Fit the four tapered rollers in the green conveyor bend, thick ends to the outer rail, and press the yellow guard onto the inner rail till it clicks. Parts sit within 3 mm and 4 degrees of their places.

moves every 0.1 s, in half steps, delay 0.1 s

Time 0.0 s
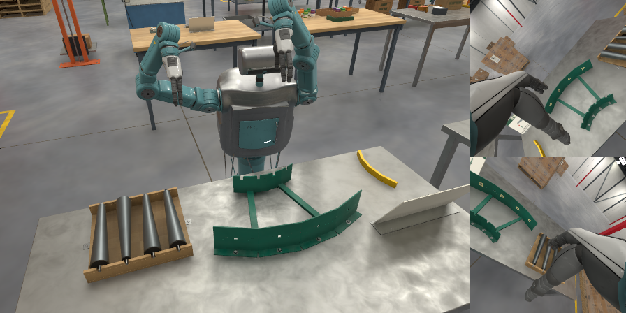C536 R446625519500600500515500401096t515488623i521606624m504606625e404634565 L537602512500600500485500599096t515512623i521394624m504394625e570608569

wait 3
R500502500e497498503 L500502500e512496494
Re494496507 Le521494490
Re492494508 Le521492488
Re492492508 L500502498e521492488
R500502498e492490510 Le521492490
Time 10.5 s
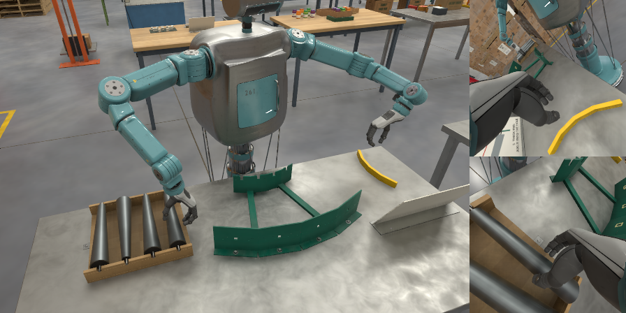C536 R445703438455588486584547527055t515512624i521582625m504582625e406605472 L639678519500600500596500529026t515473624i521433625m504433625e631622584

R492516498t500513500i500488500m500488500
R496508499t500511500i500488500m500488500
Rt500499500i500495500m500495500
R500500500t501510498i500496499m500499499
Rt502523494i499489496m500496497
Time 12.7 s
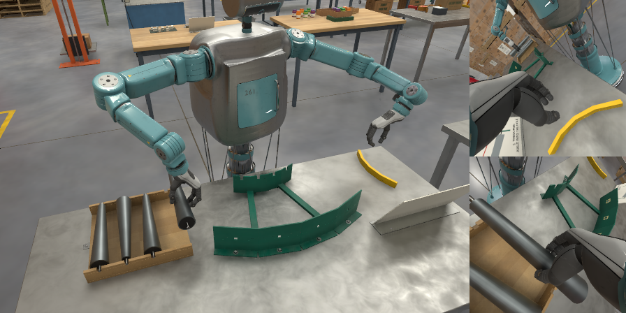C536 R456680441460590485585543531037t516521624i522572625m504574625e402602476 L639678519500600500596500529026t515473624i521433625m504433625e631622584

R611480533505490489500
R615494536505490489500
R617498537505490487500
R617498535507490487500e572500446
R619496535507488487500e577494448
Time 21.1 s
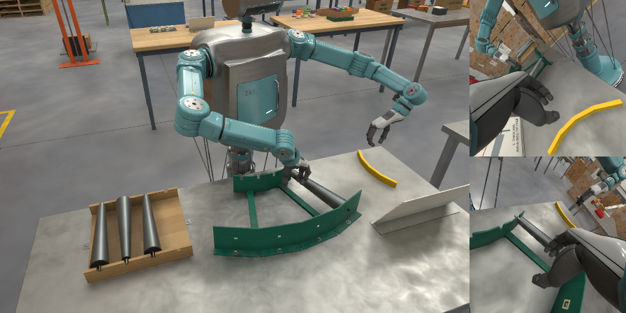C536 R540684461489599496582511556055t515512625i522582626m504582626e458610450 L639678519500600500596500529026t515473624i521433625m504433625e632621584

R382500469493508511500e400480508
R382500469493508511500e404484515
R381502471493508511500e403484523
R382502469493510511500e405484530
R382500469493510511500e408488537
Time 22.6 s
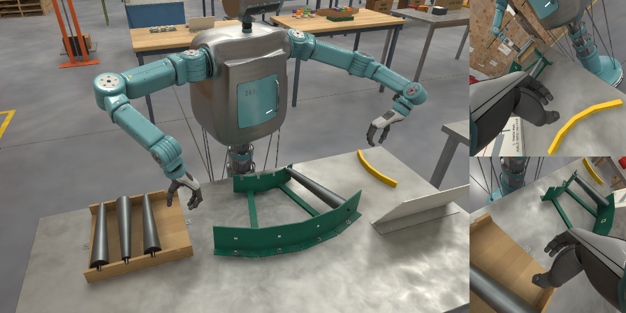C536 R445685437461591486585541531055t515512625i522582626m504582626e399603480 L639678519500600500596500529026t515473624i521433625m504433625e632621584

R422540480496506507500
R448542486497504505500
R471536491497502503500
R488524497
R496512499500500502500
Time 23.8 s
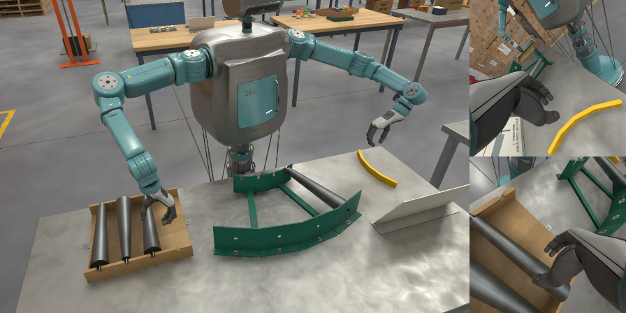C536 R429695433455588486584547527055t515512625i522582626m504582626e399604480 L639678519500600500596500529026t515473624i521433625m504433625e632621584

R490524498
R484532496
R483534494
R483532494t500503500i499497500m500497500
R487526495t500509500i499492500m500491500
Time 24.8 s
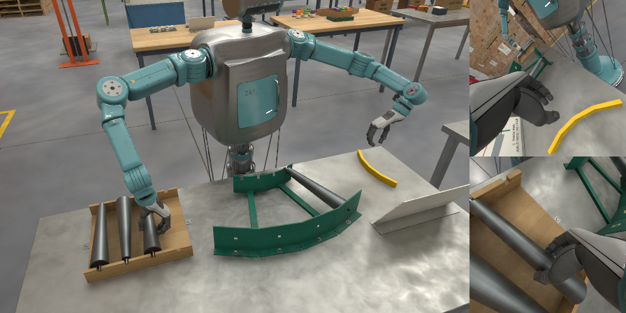C536 R425705431455588486584547527040t515517625i521572626m504573626e402606476 L639678519500600500596500529026t515473624i521433625m504433625e632621584

Rt502531491i499484495m500491496
Rt502529492
R500498500t502530492i500481495m500488497
R500488500m500488497
R500474500
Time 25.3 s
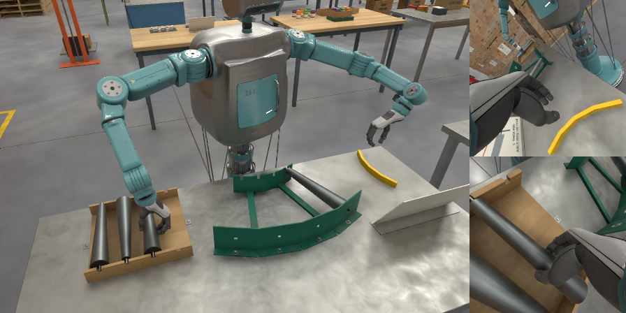C536 R425705431455588486584547527037t515521624i521572625m504574625e402605477 L639678519500600500596500529026t515473624i521433625m504433625e632621584

R504452501
R510430502
R521416505500500498500
R535410508501500496500
R559422513504498493500
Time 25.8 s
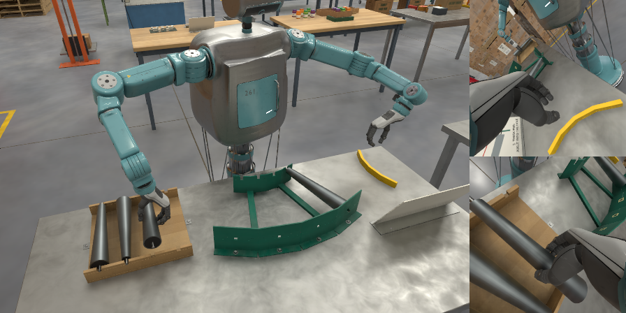C536 R428689432456589486585546527037t515521624i521572625m504574626e397602483 L639678519500600500596500529026t515473624i521433625m504433625e632621584

R580440520504498491500
R597462524504498491500
R607480526505496489500
R615492528505496487500
R617496528505496487500
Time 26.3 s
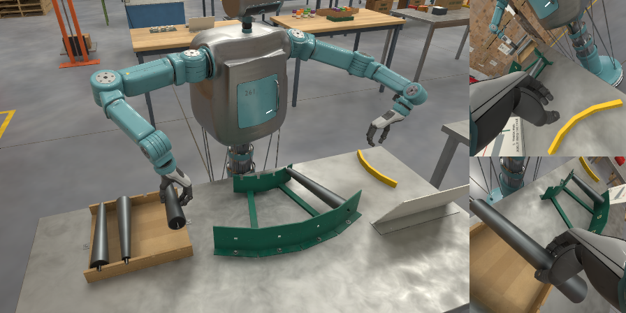C536 R451678438465593488588537531037t515521624i521572625m504574626e401602478 L639678519500600500596500529026t515473624i521433625m504433625e632621584

R617498528505496487500e544500450
R617498528505496487500e548496449
R617496526505498487500e555494449
R617498528505498487500e560500450
R617496528505496487500e566504453
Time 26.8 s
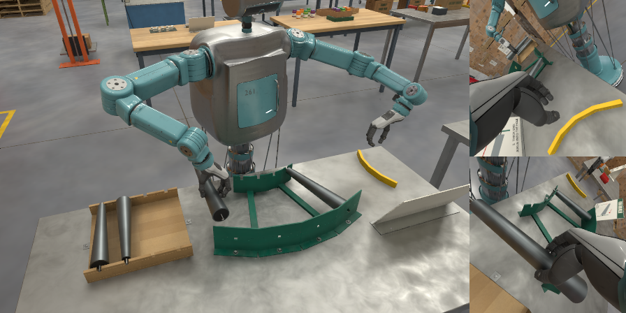C536 R483678445475597491590526534037t515521624i521572625m504574626e415602464 L639678519500600500596500529026t515473624i521433625m504433625e632621584

R617496528505496487500e569506456
R617496528505496487500e575508459
R615498528505496487500e580508463
R617498526505496487500e583508468
R615498526505496487500e588512473
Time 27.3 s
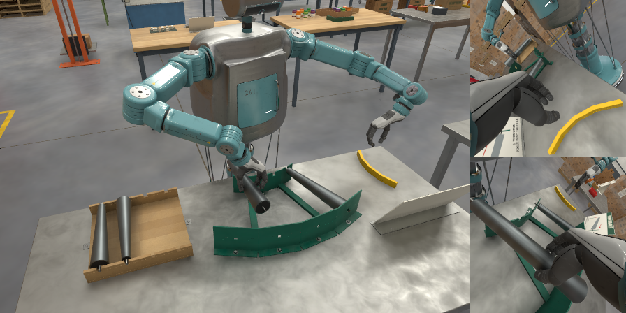C536 R514678452486599495591514539037t515521624i521572625m504574626e436604454 L639678519500600500596500529026t515473624i521433625m504433625e632621584

R615498528505496487500e589514479
R611504527509498488500e589520485
R599518522512498491500
R582534517517498496500
R557546511518498500500
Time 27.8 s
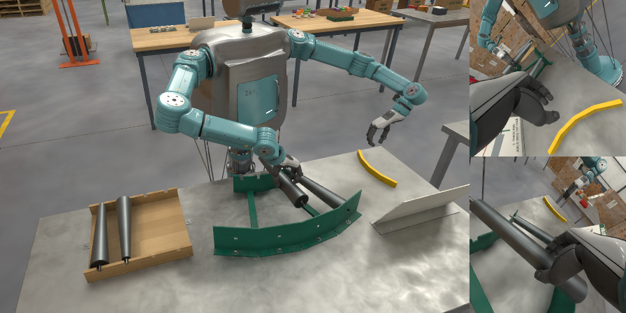C536 R543681459495600503591503542037t515521624i521572625m504574626e459612450 L639678519500600500596500529026t515473624i521433625m504433625e632621584

R536552504518500504500
R516546502513500505500
R506534499508500502500
R500520500504500501500
R500508500
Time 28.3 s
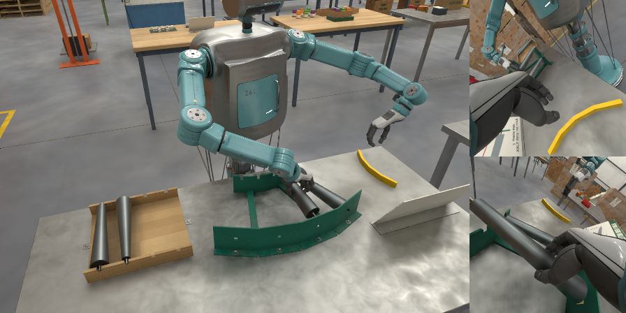C536 R550693460493598516591500542037t515521624i521572625m504574626e467621453 L639678519500600500596500529026t515473624i521433625m504433625e632621584

hold
hold
hold
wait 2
R500500498
R501502496
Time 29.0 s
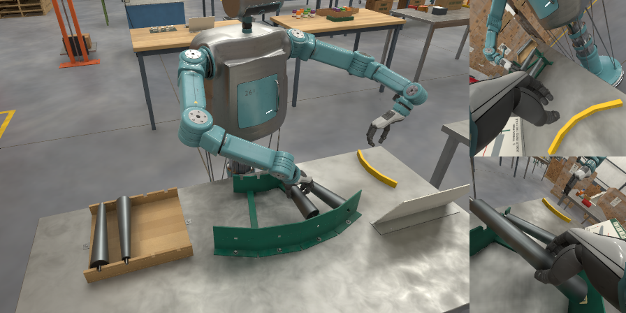C536 R550694460493598516591500542037t515521624i521572625m504574626e468622453 L639678519500600500596500529026t515473624i521433625m504433625e632621584

R501506494
R502506490
R505506487
R507506485
R507504487
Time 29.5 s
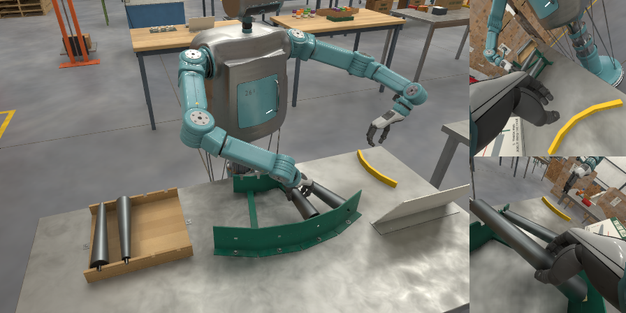C536 R550696458492598516591500542037t515521624i521572625m504573626e470623454 L639678519500600500596500529026t515473624i521433625m504433625e632621584

R505500489
R504498493
R503498497
hold
hold
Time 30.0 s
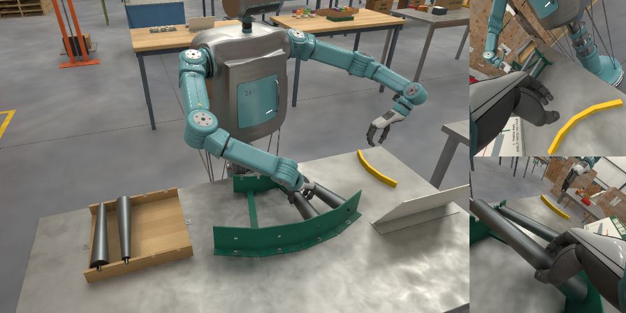C536 R551697456493598516591500542037t515521624i521572625m504573626e471624454 L639678519500600500596500529026t515473624i521433625m504433625e632621584

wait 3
R500498498
R501500496498500500500
R503504497496500499500e502494498
R503508497493500496500e500496498
R502508498491500496500e494498499
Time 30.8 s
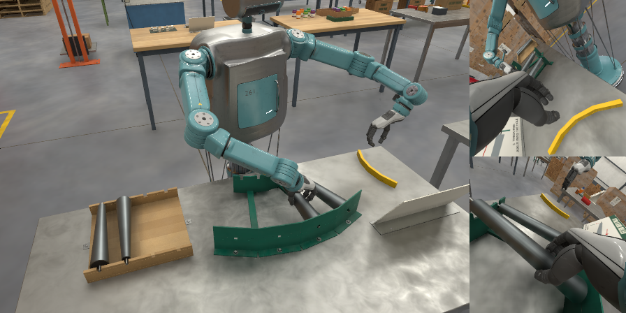C536 R552698455494599513591500542037t515521624i521572625m504573626e472624454 L639678519500600500596500529026t515473624i521433625m504433625e632621584

R498510498489502495500e490498498
R500510500491500496500
R500508500493500494500t502522494i499486496m501490497
R500506502495500497500t501508499i500495499m500497499
R498502500t500499500i500501500m500501500
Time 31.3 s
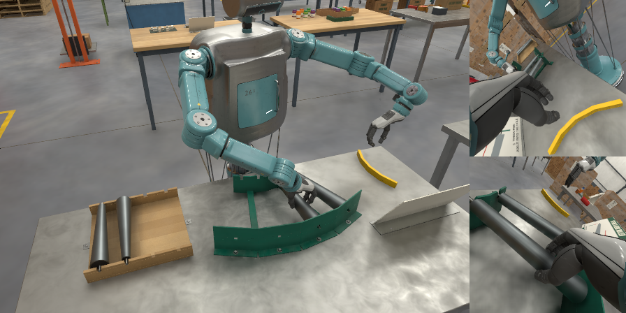C536 R552701455497600506591500542038t516520624i521572625m505574626e470624454 L639678519500600500596500529026t515473624i521433625m504433625e632621584

R500500500498500500500t500499500i500501500
R500500500t500499500i500502500m500502500
Rt500499500i500502500m500502500
Rt500495500i500506500m500506500
Rm500504500
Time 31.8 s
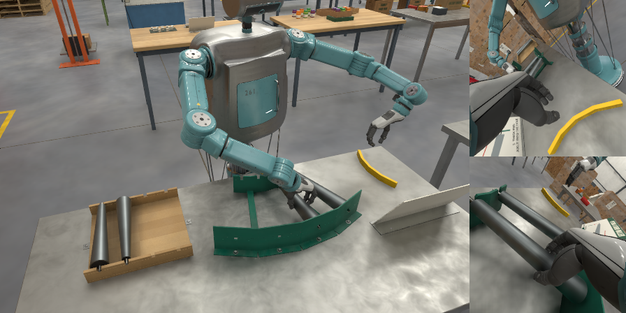C536 R552701454498600505591500542045t515517625i521576625m504577626e469624454 L639678519500600500596500529026t515473624i521433625m504433625e632621584

Ri500503500
Rt500499500
hold
R500498500t500498500i500502500m500502500
R500490500
R498476500
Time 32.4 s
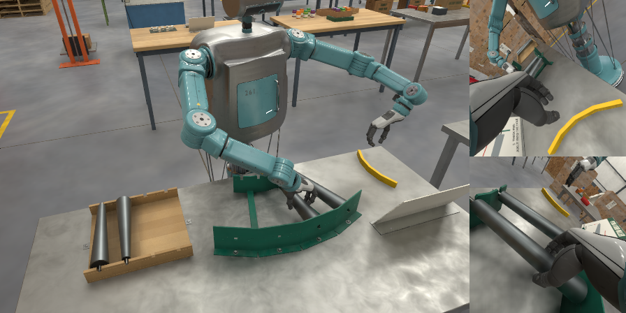C536 R552701455498600505591500542052t515513625i521580625m504581626e469623454 L639678519500600500596500529026t515473624i521433625m504433625e632621584

R492454498500504500500i500501500
R483434492500512500500
R465428484500524500500e442440483
R448432476500536500500
R431448462500548500500
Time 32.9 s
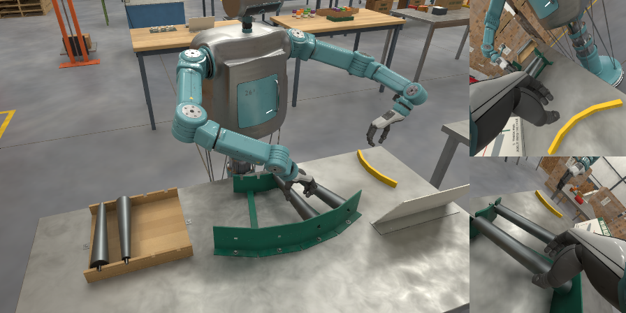C536 R547686452498600505595500530055t515512625i521581625m504582626e457611450 L639678519500600500596500529026t515473624i521433625m504433625e632621584

R419468451500558500500
R412486445500564500500
R411494441500566500500
R410498437500568500500
R410500437500568500500
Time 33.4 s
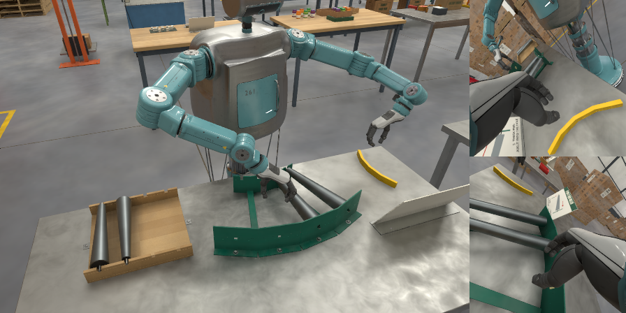C536 R525680438501600504597500476055t515512625i521581625m504582626e433604455 L639678519500600500596500529026t515473624i521433625m504433625e632621584

R409502438500568500500e432500530
R407500442500568502500e438500531
R405500448500568502500e443504532
R403500458498566502500e447502533
R401500467498566502500
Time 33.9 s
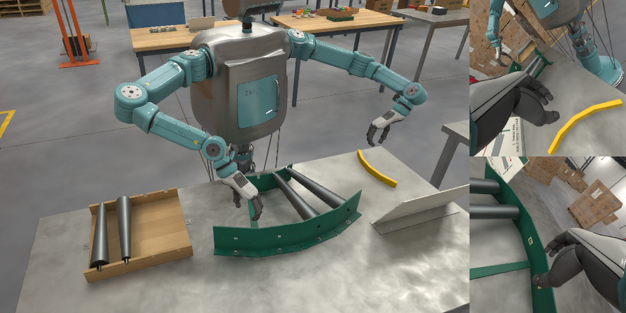C536 R500680424503600503565500424055t515512625i521581625m504582626e417605463 L639678519500600500596500529026t515473624i521433625m504433625e632621584

R399500477500568502500
R394500488500568502500
R390502498500568500500
R387500509500566500500
R385500517502566502500
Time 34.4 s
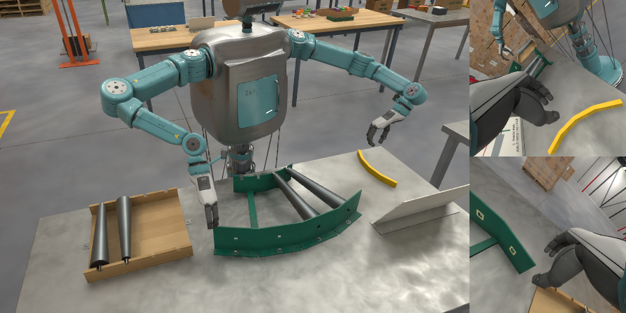C536 R472680420503600500510500400055t515512625i521581625m504582626e404604474 L639678519500600500596500529026t515473624i521433625m504433625e632621584

R386500525502566502500
R384502533500564502500
R383502537500564502500
R382502539502564502500e466492552
R382500539502564500500e467494554
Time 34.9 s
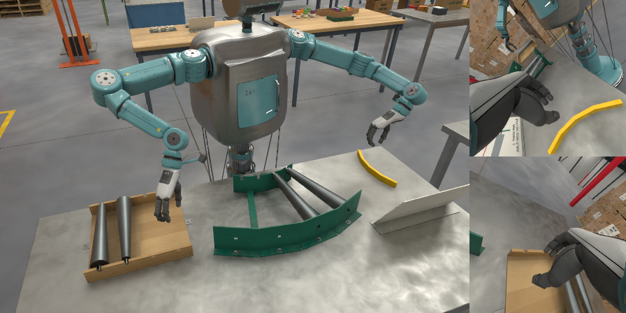C536 R441680428501600499452499412055t515512625i521581625m504582626e394601487 L639678519500600500596500529026t515473624i521433625m504433625e632621584

R382502539502564500500e469496557
R385510536502562500500
R391522531502558502500
R406536524502552502500
R424548518502544502500
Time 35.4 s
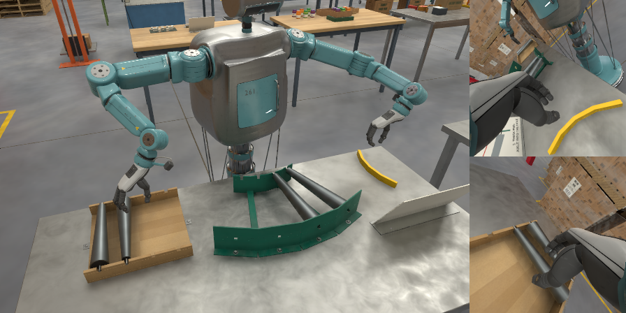C536 R411683438501600499413500451055t515512625i521581625m504582626e389600498 L639678519500600500596500529026t515473624i521433625m504433625e632621584

R449548509502530500500
R469540503502518500500
R485526501
R496512501
R502504500
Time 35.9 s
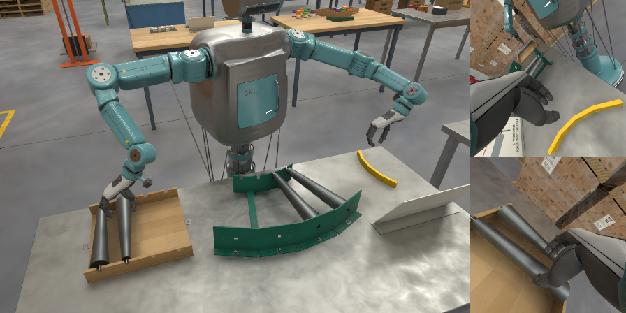C536 R401693440500600500405500470055t515512625i521581625m504582626e391601494 L639678519500600500596500529026t515473624i521433625m504433625e632621584

hold
hold
hold
hold
R500506500
R500514500
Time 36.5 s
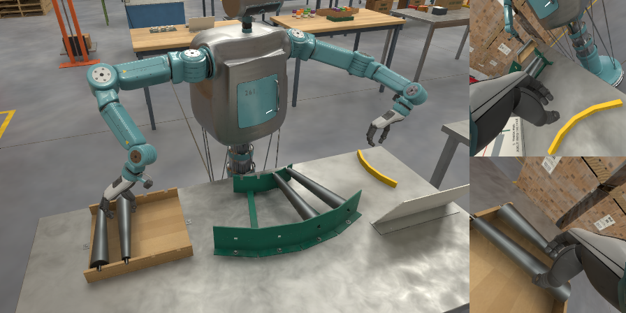C536 R401694440500600500405500469055t515512625i521581625m504582626e391601494 L639678519500600500596500529026t515473624i521433625m504433625e632621584

R498526500498502500500
R498534502
R500538502
R500538500t500503500i500497500m500497500
R500528500t500509500i500492500m500491500
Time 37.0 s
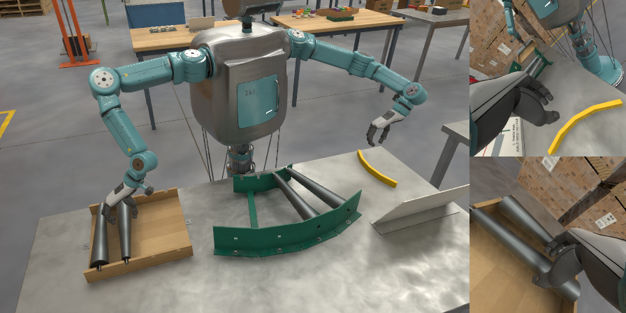C536 R401702440500600499405500470054t515512625i521581625m504581626e394603488 L639678519500600500596500529026t515473624i521433625m504433625e632621584

R500518500t500512500i500488500m500487500
Rt500512500i500488500m500487500
Rt500504500m500498499
Rt500510498i499495499m500496498
Rt501523494i499489496m500493496
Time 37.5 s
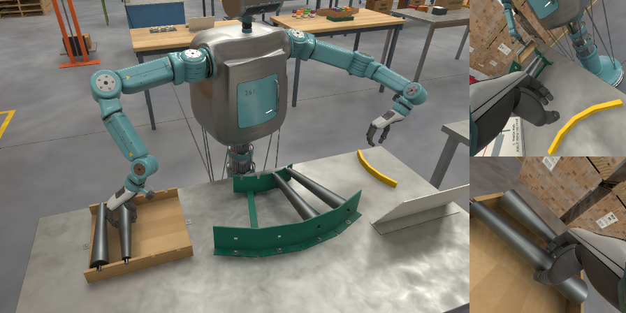C536 R401705440500600499405500470040t515518625i521572626m504573626e395603486 L639678519500600500596500529026t515473624i521433625m504433625e632621584

Rt502531490i499483494m500490496
Rt503529491
Rt503530491i499480495m500487497
R500488500
R500474500
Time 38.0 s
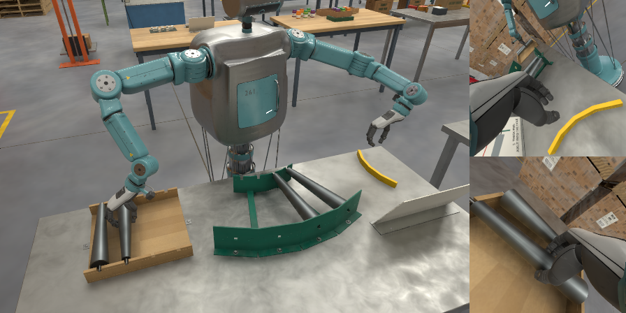C536 R401704440500600500405500470037t515520624i520572625m503573626e395603487 L639678519500600500596500529026t515473624i521433625m504433625e632621584

R502450500
R508428500500496500500
R523414497500486500500
R541410493500474500500
R563422485500460500500
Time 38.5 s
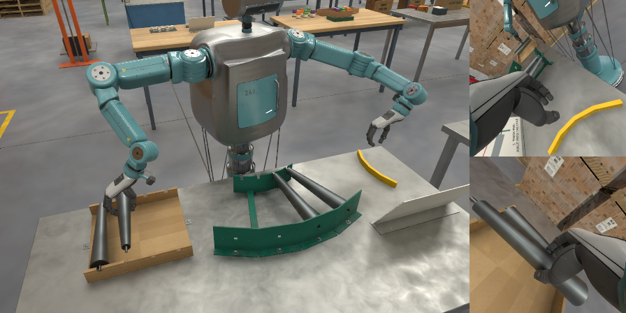C536 R406686439500600500408500461037t516520624i520572625m503573626e390599497 L639678519500600500596500529026t515473624i521433625m504433625e632621584

R583442480500448500500e499502506
R598466473500440500500t501531491
R606482467500436500500
R611494464500434500500
R611498462500434500500
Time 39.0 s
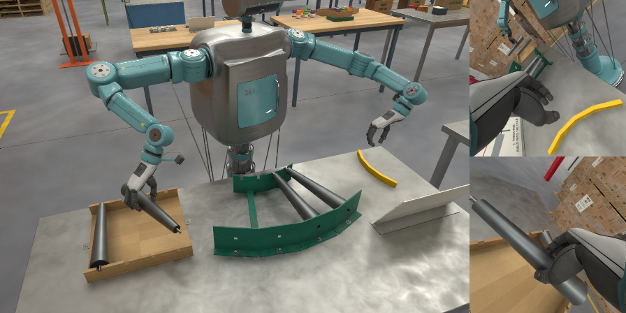C536 R431678431500600500441500419037t515520624i520572625m503573626e392600492 L639678519500600500596500529026t515473624i521433625m504433625e632621584

R610498465500434500500
R607496469500434498500
R606496477498432498500
R604498483498434500500
R602498492500434500500
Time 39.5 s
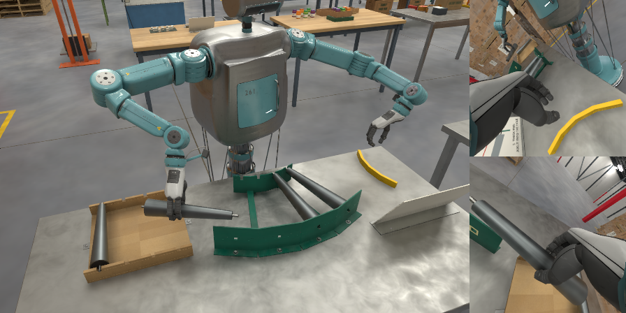C536 R459678424500600500498500400037t515520624i520572625m503573626e399602480 L639678519500600500596500529026t515473624i521433625m504433625e632621584

R598496502500434498500
R593496513500434498500
R589496522500434500500
R587498532500432500500
R585498540498432498500
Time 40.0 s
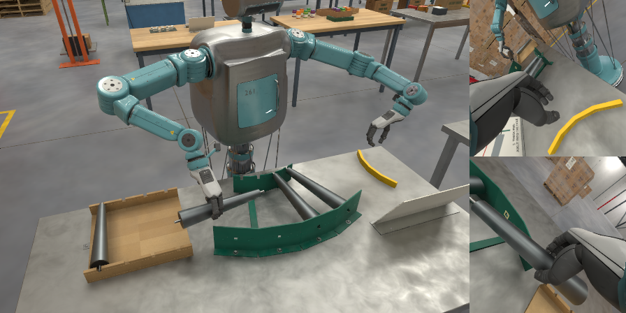C536 R484678427500600500556500417037t515520624i520572625m503573626e406605472 L639678519500600500596500529026t515473624i521433625m504433625e632621584

R583498550500434498500t501531491m501487496e531500470
R580496553500434500500
R580494555500434500500
R579498559500434500500
R577500556500434500500
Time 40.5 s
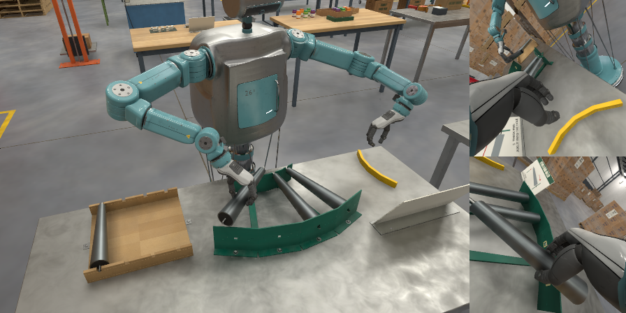C536 R506678441500600500593500464037t515520624i520572625m504573626e416605463 L639678519500600500596500529026t515473624i521433625m504433625e632621584

R576504552502434498500
R573518541508440500500
R562532533515450499500
R547544521518464500500
R530552511518476502500
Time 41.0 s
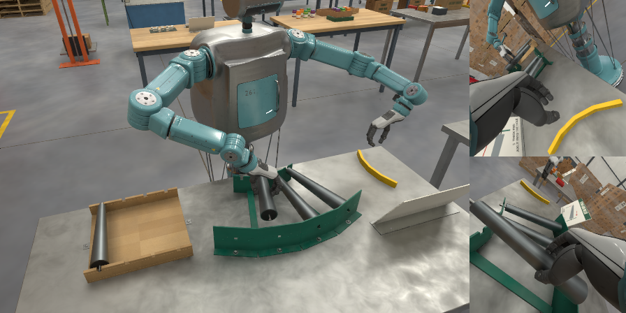C536 R523685452499600510599500512037t514520624i520572625m504573626e435610454 L639678519500600500596500529026t515473624i521433625m504433625e632621584

R515546505514488501500
R503534503510496500500
R500520500
R500510500502500500500
R500500498
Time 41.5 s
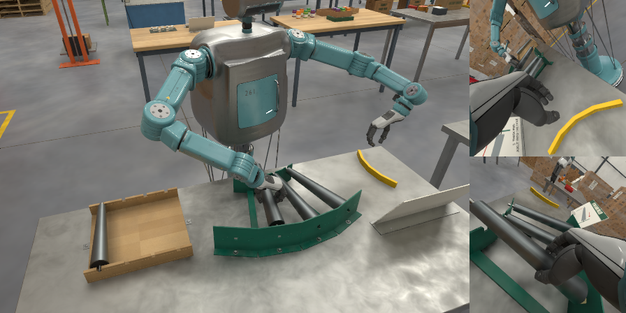C536 R525694453497598518598500518037t514520624i520572625m504573626e441616454 L639678519500600500596500529026t515473624i521433625m504433625e632621584

hold
hold
hold
hold
R500500500e502494498
R500502498e504496499
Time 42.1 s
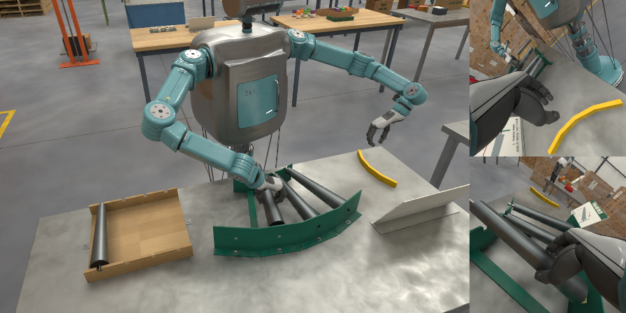C536 R525694452497598518598500518037t514520624i520572625m504573626e441616454 L639678519500600500596500529026t515473624i521433625m504433625e632621584

R501506494e506500499
R502508492
R502508490
R503504488
R503502488
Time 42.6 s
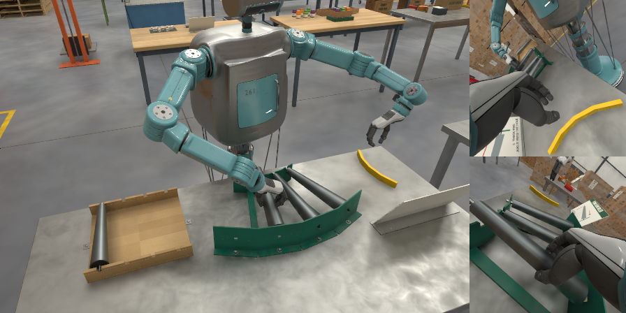C536 R525696450497598518598500518037t514520624i520572625m504573626e443617454 L639678519500600500596500529026t515473624i521433625m504433625e632621584

R503500488498502500500
R502500492
R501498494
hold
hold
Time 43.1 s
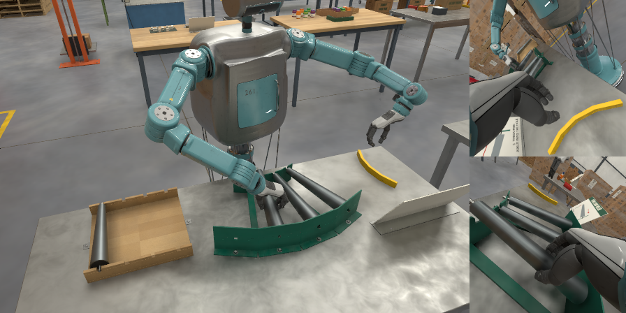C536 R526696448497598517599500517037t514520624i520572625m504573626e443618454 L639678519500600500596500529026t515473624i521433625m504433625e632621584

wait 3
R500498500
R500500498498500500500
R501504496496500499500
R501508496494500501500
R501510496490500500500
R500510498488500497500
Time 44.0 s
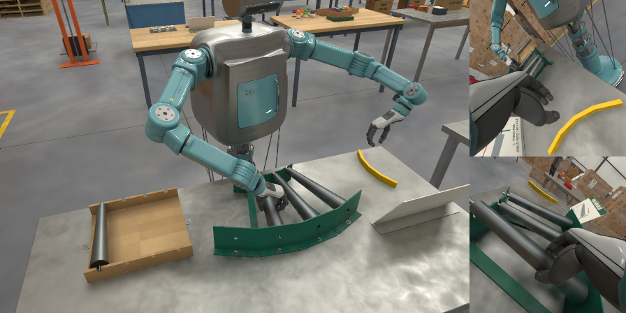C536 R526698447498599513599500517037t514520624i520572625m504573626e444618454 L639678519500600500596500529026t515473624i521433625m504433625e632621584

R500508500488500497500
R500508502490500498500t502523494i500485496m501490497
R500504500t500508499i500495499m500497499
R498504500496500499500t500499500i500501500m500501500
Rt500499500m500501500
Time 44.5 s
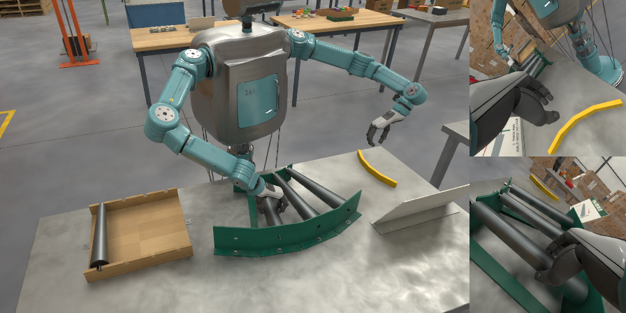C536 R526701447499600505599500517039t514518625i520572625m504574626e443618454 L639678519500600500596500529026t515473624i521433625m504433625e632621584

Rt500499500i500502500m500502500
Rt500499500i500502500m500502500
Rt500495500i500506500m500505500
Ri500506500
Rt501497500i500504500m500503499
